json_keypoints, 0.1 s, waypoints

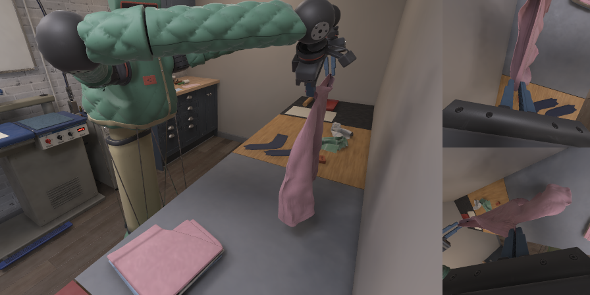R 917 -136 556, 0 57 -82, -1 -82 -57, 3. L 913 222 557, 25 -17 -95, -97 0 -26, 11. Base. Camera 1043 -835 709, -46 76 -45, 85 52 0
{"right": {"points": [916.1, -204.7, 654.7, 916.6, -126.7, 562.8, 916.4, -145.7, 549.5]}, "left": {"points": [882.8, 243.0, 670.8, 898.3, 222.1, 552.6, 928.5, 222.2, 560.7]}, "base": [0.0, 0.0, 0.000]}

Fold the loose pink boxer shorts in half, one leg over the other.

{"right": {"points": [915.6, -204.7, 656.5, 916.1, -128.2, 563.5, 916.0, -144.6, 552.1]}, "left": {"points": [883.1, 243.3, 671.6, 901.5, 222.4, 554.2, 926.1, 222.6, 560.8]}}
